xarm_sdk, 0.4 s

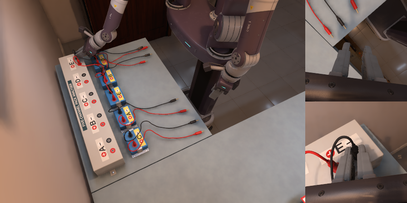R 626 -221 111, 75 -33 -57, -41 -91 0, 12. L 176 336 199, 11 -14 -98, -77 -64 0, 25. Base. Camera 615 655 870, -24 -49 -84, -90 43 0
right.set_servo_cartesian([626.4, -221.0, 110.9, -179.8, -55.2, -24.1])
right.set_gripper_position(106)
left.set_servo_cartesian([176.4, 336.4, 199.3, 179.7, -10.0, -50.4])
left.set_gripper_position(227)
base.move(0.0, 0.0, 0.0)

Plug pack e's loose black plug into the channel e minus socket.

right.set_servo_cartesian([625.1, -221.0, 93.2, -179.8, -55.1, -24.1])
right.set_gripper_position(3)
left.set_servo_cartesian([175.2, 336.5, 199.5, 179.7, -10.0, -50.4])
base.move(0.0, 0.1, 0.0)
